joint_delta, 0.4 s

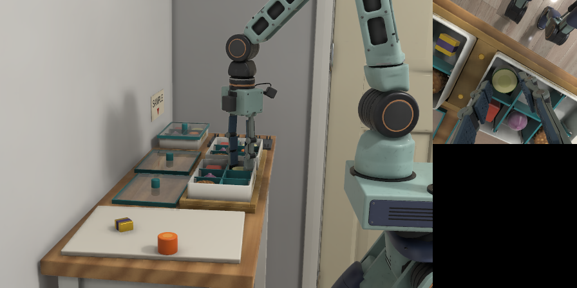R joints -12 8 -29 128 5 46 -63, 364 -95 74, -1 0 -100, -66 75 1, 49. Torso joints 325. Base. Camera 333 1313 459, 6 -97 -24, -100 -7 1

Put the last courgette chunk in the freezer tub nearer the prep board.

R473468511478474550577501 B500500500
